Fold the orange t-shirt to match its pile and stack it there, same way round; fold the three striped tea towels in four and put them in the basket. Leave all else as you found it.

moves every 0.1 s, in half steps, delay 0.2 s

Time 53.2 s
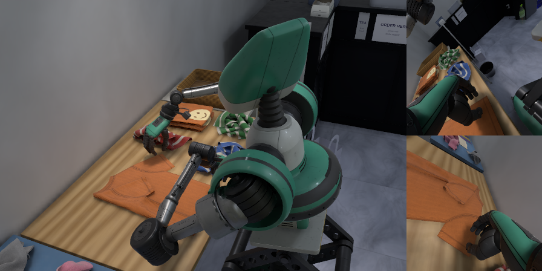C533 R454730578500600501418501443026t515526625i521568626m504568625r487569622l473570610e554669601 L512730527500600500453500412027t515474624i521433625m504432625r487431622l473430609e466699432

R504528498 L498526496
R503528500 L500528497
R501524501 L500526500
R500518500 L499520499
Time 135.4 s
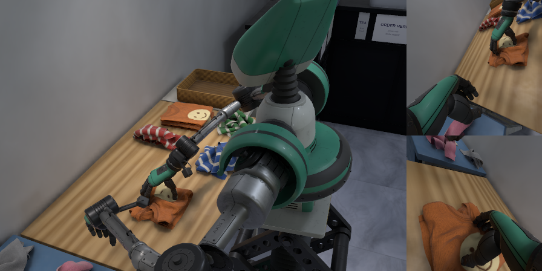C533 R460737515500600500401500485079t514499625i521595625m505592625r487589622l472591609e540675583 L432712449500600500540500408024t515473624i521434625m504434625r488433622l472431610e491647363

R490502505500526500500
R490502505500526500500
R489502503500524500500
R490504502500524500500
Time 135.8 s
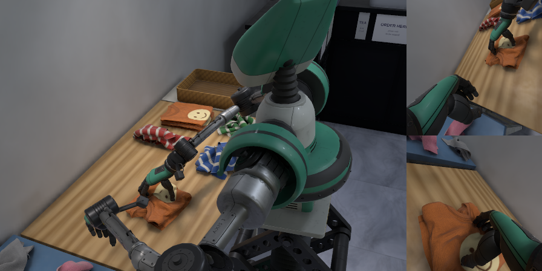C533 R457737516500600500400500506079t514499624i521595625m505592625r487589622l472591609e538678580 L432712449500600500540500408024t515473624i521434625m504434625r488433622l472431610e491647363

R490502502500526500500
R490502505501526499500
R490504505503526500500
R489502503501526501500
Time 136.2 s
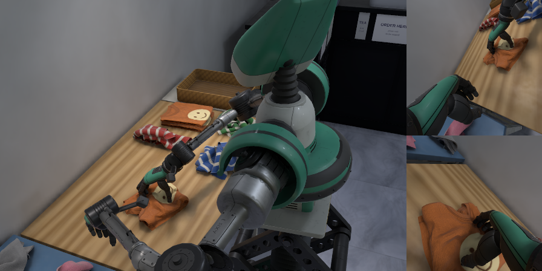C533 R455737517500600500403500524079t514499624i521595625m505592625r487589622l472591609e536681576 L432712449500600500540500408024t515473624i521434625m504434625r488433622l472431610e491647363

R489502503500526500500
R489502503500524500500
R490502505500524500500
R492504503500526500500
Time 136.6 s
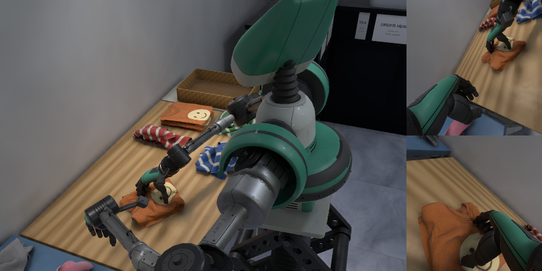C533 R453737517500600500408500539079t514499624i521595625m505592625r487589622l472591609e534683572 L432712449500600500540500408024t515473624i521434625m504434625r488433622l472431610e491647363

R490504505501526499500
R489502503501526499500
R489502503500526500500
R490502502501526501500
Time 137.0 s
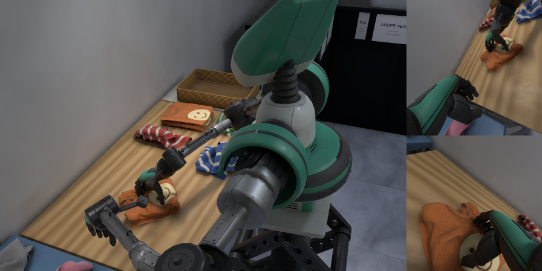C533 R450737518500600500417500556079t514499624i521595625m505592625r487589622l472591609e531685567 L432712449500600500540500408024t515473624i521434625m504434625r488433622l472431610e491647363

R490502505501524501500
R490502505500524500500
R489502503500526500500
R489502503501526499500
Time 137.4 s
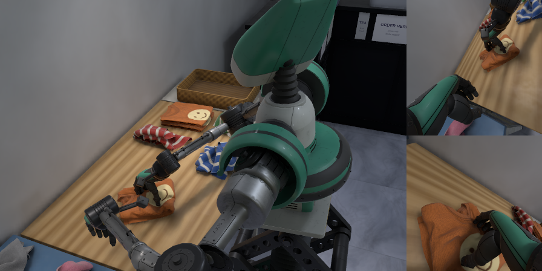C533 R448737519500600500428500570079t514499624i521595625m505592625r487589622l472591609e528687562 L432712449500600500540500408024t515473624i521434625m504434625r488433622l472431610e491647363

R489502503501526499500
R489502503500526500500
R490502505500526500500
R490502505500524500500
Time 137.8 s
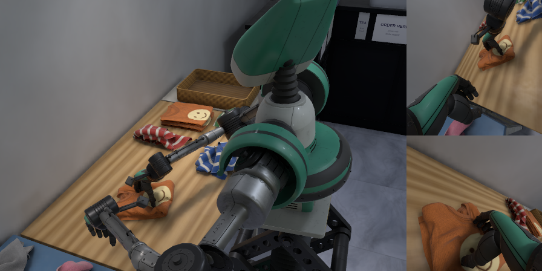C533 R446737519500600500443500582079t514499624i521595625m505592625r487589622l472591609e525688556 L432712449500600500540500408024t515473624i521434625m504434625r488433622l472431610e491647363

R490502502500524500500
R492502503501522501500
R492502503501518501500
R495502503500514500500
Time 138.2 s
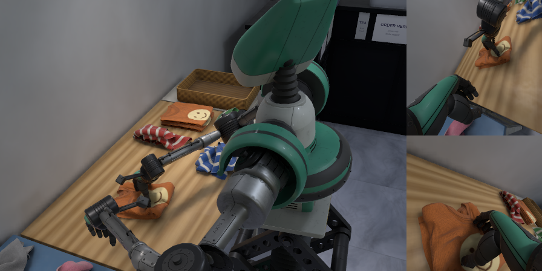C533 R444737520499600500459499591079t514499624i521595625m505592625r487589622l472591609e522688550 L432712449500600500540500408024t515473624i521434625m504434625r488433622l472431610e491647363

R496502502501510499500
hold
R500502500
hold
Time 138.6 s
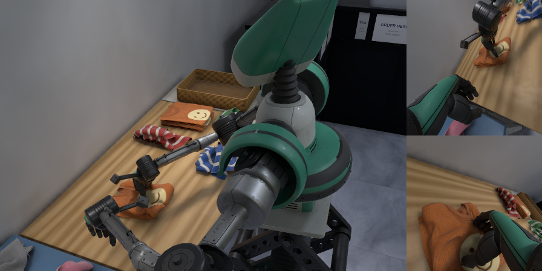C533 R443737520500600501464499593079t514499624i521595625m505592625r487589622l472591609e520687548 L432712449500600500540500408024t515473624i521434625m504434625r488433622l472431610e491647363

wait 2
R501488501
R500472503500498500500
R502452507500492500500
R505440510497486500500t500504500i500498501m500499500
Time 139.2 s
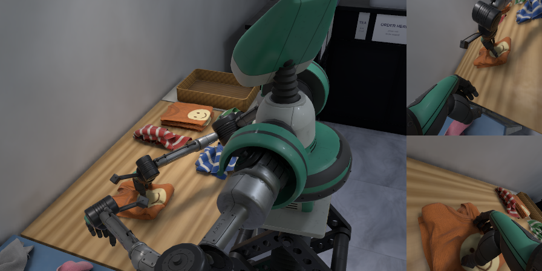C533 R443735520500600501464499593079t515499625i521595625m505592625r487589622l472591609e520687549 L432712449500600500540500408024t515473624i521434625m504434625r488433622l472431610e491647363

R507444517497480500500t500515500i499492501m500496500
R507456522500476500500t500500499i500497500m500498500r500498500l500498500
R507470528500472500500t500502500i500493500m499493500r500495500l500495500
R506482532500470500500t500502500i500491500l500495500e523486553
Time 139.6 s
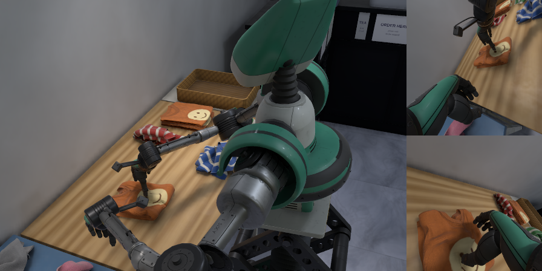C533 R444724523500600500454500589067t515508625i521590626m505590625r487589622l472590609e522685556 L432712449500600500540500408024t515473624i521434625m504434625r488433622l472431610e491647363

R506490535499468499500t500504500i500490500m500495500r500495500l500495500e527484554
R508492536499468499500i500497500m500495500r500495500l500496500e531486552
R508492536500468500500t500503500i500497500m500495500
R508492536500470500500t500504500
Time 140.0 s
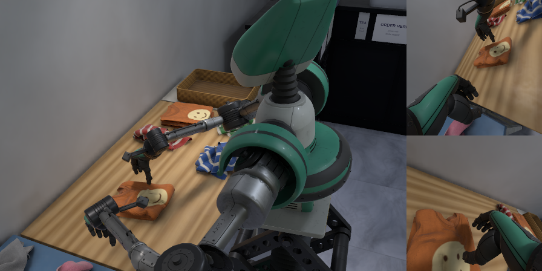C533 R445720530500600500435500576058t515509625i521581626m504584625r488583622l473584609e528682568 L432712449500600500540500408024t515473624i521434625m504434625r488433622l472431610e491647363

R506490535500470500500t500504500
R508490534500468500500t500507499i500496499m500498499
R509490535500468500500t501519497i500490498m500495499
R508490536499468501500t500501500i500501500m500501500
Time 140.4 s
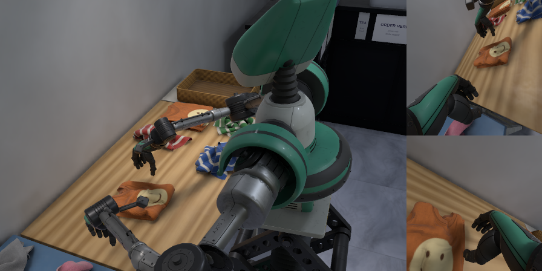C533 R446718538500600500419500559051t515513625i521579626m504579625r488580622l473582609e535679577 L432712449500600500540500408024t515473624i521434625m504434625r488433622l472431610e491647363

R508490536499468501500m500502501
R506490535500468500500
R506492535500470500500i500502500
R506492535500470500500t500498500
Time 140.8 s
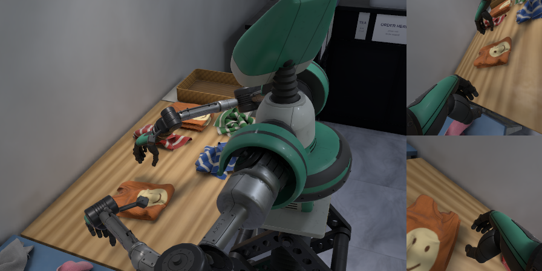C533 R448716545500600500407500537047t515517624i521578626m504579625r488580622l473582609e543675585 L432712449500600500540500408024t515473624i521434625m504434625r488433622l472431610e491647363

R508492536500468500500
R508490536500468500500e530468527
R508490536499468499500
R508490536499470499500
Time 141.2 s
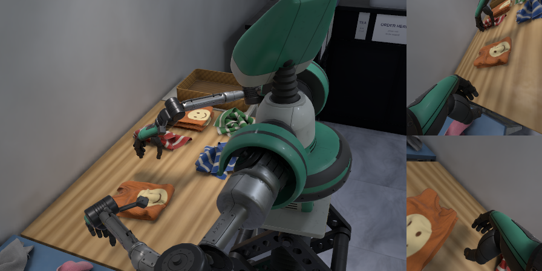C533 R449715553500600500401500514050t515514624i521579625m504580626r488580622l473582609e550669590 L432712449500600500540500408024t515473624i521434625m504434625r488433622l472431610e491647363

R506492532499472501500
R506492527500476503500
R504494520500482500500
R502494515500486500500
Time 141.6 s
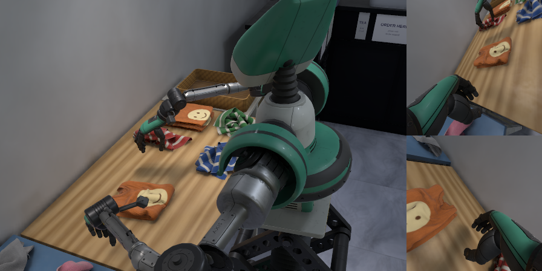C533 R451713560500600500400500492050t515514624i521579625m504580626r488580622l473582609e555665594 L432712449500600500540500408024t515473624i521434625m504434625r488433622l472431610e491647363

hold
hold
hold
R498502496t500499500i500501500m500501500r500501500l500501500 L499502513t500505500i500494500m500494500r500495500l500494500
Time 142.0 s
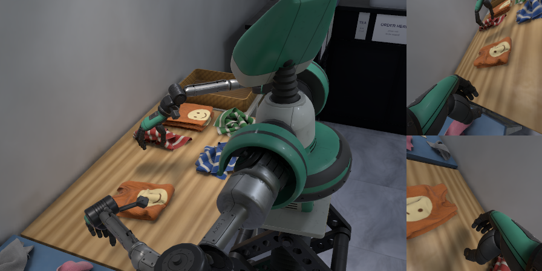C533 R451712563500600500401500484050t515514624i521579625m504580626r488580622l473582609e555664594 L432712449500600500540500408024t515473624i521434625m504434625r488433622l472431610e491647363

R494504489500498500500 L499504526500498500500t500511500i500489500m500489500r500489500l500489500
R488508484 L497506540t500513500i500487500m500487500r500488500l501488500
R486508480500496500500 L494506548500498500500r500491500l501491499
R486510480501496499500 L494508554500498500500r500495500e468526533
